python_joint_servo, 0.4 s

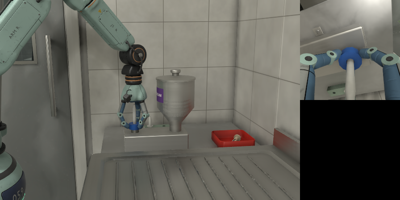R joints -33 25 105 -7 44 -101, 397 260 90, 1 -1 -100, -74 67 -1, 36, tips 0 -26 145, 23 13 145, -22 14 145. Torso joints 278. Base. Camera 459 -824 412, 0 98 -21, 100 0 -1
arm.servo_j([-0.571, 0.434, 1.827, -0.116, 0.767, -1.756])
arm.gripper.move(0.036)
arm.move_thumb(0.000, -0.026, 0.145)
arm.move_index(0.023, 0.013, 0.145)
arm.move_middle(-0.022, 0.014, 0.145)
torso.move(0.278)
base.move(0.000, 0.000, 0.000)

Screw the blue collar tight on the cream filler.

arm.servo_j([-0.568, 0.433, 1.826, -0.107, 0.769, -0.952])
arm.gripper.move(0.021)
arm.move_thumb(0.000, -0.001, 0.132)
arm.move_index(-0.010, -0.005, 0.124)
arm.move_middle(0.009, -0.006, 0.124)
